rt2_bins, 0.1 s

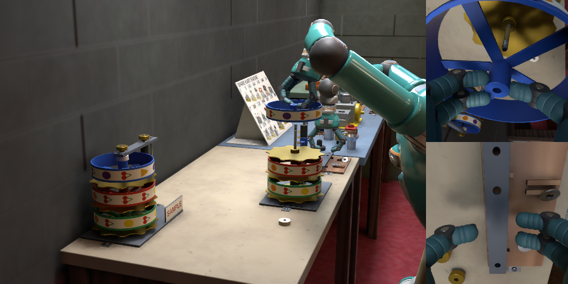R 429 -288 50, 0 0 -100, -100 -4 0, 37, tips 0 -28 130, 12 27 131, -12 26 131. L 458 137 288, 27 27 -92, -89 43 -13, 17, tips 0 19 130, 12 -16 132, -12 -14 131. Base. Camera 82 1750 597, 35 -90 -24, -93 -36 -1

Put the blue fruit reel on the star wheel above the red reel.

0 128 128 128 128 128 128 181 128 128 128 128 128 128 128 128 128 128 127 128 128 128 128 252 128 128 128 128 128 128 128 128 128 128 128 128
